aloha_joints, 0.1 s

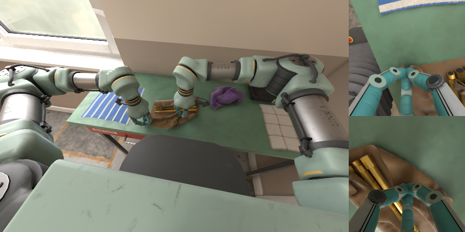R joints 90 10 -97 102 -122 100 104, 429 28 774, 0 0 -100, -73 68 0, 0, tips 0 -4 147, 5 3 148, -7 6 150. L joints 81 53 -89 135 -129 102 69, 356 201 767, 0 -8 -100, 94 33 -3, 0, tips 0 4 147, 4 -5 147, -6 -4 146. Torso joints 223. Base. Head 10 56. Camera 96 14 1247, 55 10 -83, 17 -99 0
[1.417, 0.921, -1.554, 2.348, -2.259, 1.787, 1.208, 0.00, 0.000, 0.004, 0.147, 0.004, -0.005, 0.147, -0.006, -0.004, 0.146, 1.578, 0.171, -1.698, 1.777, -2.128, 1.742, 1.818, 0.00, 0.000, -0.004, 0.147, 0.005, 0.003, 0.148, -0.007, 0.006, 0.150, 0.223, 0.000, 0.000, 0.000, 0.173, 0.976]

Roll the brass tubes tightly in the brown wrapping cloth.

[1.464, 0.887, -1.563, 2.351, -2.252, 1.840, 1.195, 0.34, 0.000, -0.029, 0.123, -0.031, 0.018, 0.110, 0.028, 0.016, 0.113, 1.606, 0.197, -1.697, 1.827, -2.106, 1.745, 1.754, 0.37, 0.000, 0.027, 0.123, -0.033, -0.019, 0.109, 0.033, -0.019, 0.109, 0.223, 0.000, 0.000, 0.000, 0.172, 0.976]
